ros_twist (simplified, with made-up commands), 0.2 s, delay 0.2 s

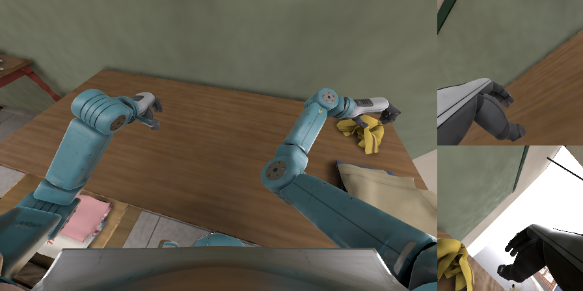R 506 -526 956, -11 -70 -70, -11 -69 71, 30, tips 15 24 124, 21 69 125, 4 69 125. L 528 218 952, 26 0 -97, -97 0 -26, 50, tips 15 -14 125, 21 -80 125, 5 -80 125. Base. Head 0 55. Camera 155 3 1314, 57 0 -82, 0 -100 0

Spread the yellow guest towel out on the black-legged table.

right_twist: {linear: {x: 0.000, y: 0.000, z: 0.000}, angular: {x: 0.00, y: 0.00, z: 0.00}}
right_gripper: {position: 0.030}
right_thumb: {thumb_x: 0.000, thumb_y: 0.000, thumb_z: 0.000}
right_index: {index_x: 0.000, index_y: 0.000, index_z: 0.000}
right_middle: {middle_x: 0.000, middle_y: 0.000, middle_z: 0.000}
left_twist: {linear: {x: 0.000, y: 0.000, z: 0.000}, angular: {x: 0.00, y: 0.00, z: 0.00}}
left_gripper: {position: 0.051}
left_thumb: {thumb_x: 0.000, thumb_y: 0.000, thumb_z: 0.000}
left_index: {index_x: 0.000, index_y: 0.000, index_z: 0.000}
left_middle: {middle_x: 0.000, middle_y: 0.000, middle_z: 0.000}
cmd_vel: {linear: {x: 0.000, y: 0.000}, angular: {z: 0.00}}
head: {pan: 0.00, tilt: 0.00}
